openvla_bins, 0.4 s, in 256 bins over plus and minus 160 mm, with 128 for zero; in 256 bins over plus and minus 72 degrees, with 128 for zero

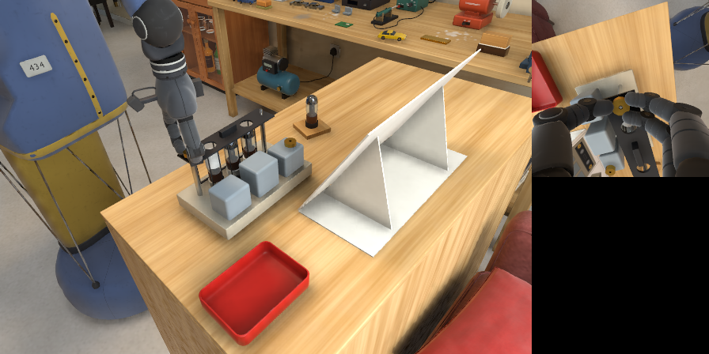R -154 -47 770, 7 77 64, -43 -55 71, 14, tips 0 -22 159, 15 16 160, -15 14 160. Camera 593, -7 -77 -63

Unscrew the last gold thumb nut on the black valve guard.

128 127 128 123 70 80 0 128 128 128 128 128 128 128 128 128
